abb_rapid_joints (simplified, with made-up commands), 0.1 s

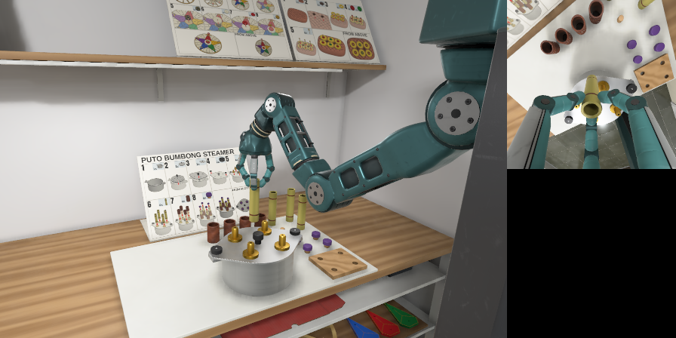R joints -32 46 92 14 -99 165, 527 304 249, 1 0 -100, -59 -80 -1, 23, tips 0 -20 151, 17 10 151, -17 10 151. Torso joints 704. Base. Camera -419 351 573, 96 -4 -28, -4 -100 2
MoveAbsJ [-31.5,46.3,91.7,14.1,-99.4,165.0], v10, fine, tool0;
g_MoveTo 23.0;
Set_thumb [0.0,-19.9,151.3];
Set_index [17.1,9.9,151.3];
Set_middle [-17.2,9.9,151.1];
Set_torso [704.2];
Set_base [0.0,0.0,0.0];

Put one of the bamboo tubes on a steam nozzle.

MoveAbsJ [-36.4,47.1,95.9,15.3,-104.7,165.9], v400, fine, tool0;
g_MoveTo 8.6;
Set_thumb [0.0,-5.7,144.4];
Set_index [-1.9,-1.1,140.3];
Set_middle [0.8,-1.1,141.0];
